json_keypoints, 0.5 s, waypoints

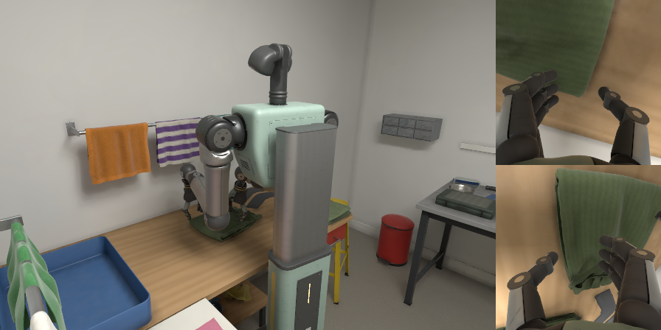R 344 27 880, 22 8 -97, 91 36 23, 64, tips 0 -42 145, 23 40 146, 0 40 146, -23 40 146. L 492 173 861, 5 -13 -99, -33 93 -14, 63, tips 0 41 145, 23 -40 147, 0 -40 147, -23 -40 147. Base. Camera -829 637 1550, 82 -48 -30, -50 -86 1
{"right": {"points": [317.9, 17.0, 996.8, 305.8, 11.6, 870.3, 381.9, 41.5, 889.7], "thumb": [0.0, -41.7, 144.9], "index": [23.0, 40.0, 146.4], "middle": [0.0, 40.1, 146.4], "ring": [-23.0, 40.1, 146.4]}, "left": {"points": [486.7, 188.3, 980.1, 478.2, 212.0, 855.6, 506.2, 134.2, 866.9], "thumb": [0.0, 41.4, 144.9], "index": [23.0, -39.8, 146.7], "middle": [0.0, -39.7, 146.7], "ring": [-23.0, -39.9, 146.9]}, "base": [0.0, 0.0, 0.000]}

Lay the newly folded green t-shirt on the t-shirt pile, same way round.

{"right": {"points": [301.9, 76.9, 977.9, 289.7, 72.1, 851.2, 366.9, 102.4, 871.4], "thumb": [0.0, -42.4, 144.9], "index": [23.0, 40.6, 146.4], "middle": [0.0, 40.8, 146.4], "ring": [-23.0, 40.8, 146.4]}, "left": {"points": [486.7, 188.8, 980.3, 478.1, 213.4, 855.8, 506.5, 134.4, 867.0], "thumb": [0.0, 42.1, 144.9], "index": [23.0, -40.4, 146.7], "middle": [0.0, -40.3, 146.7], "ring": [-23.0, -40.5, 146.9]}, "base": [0.0, -0.2, 0.000]}
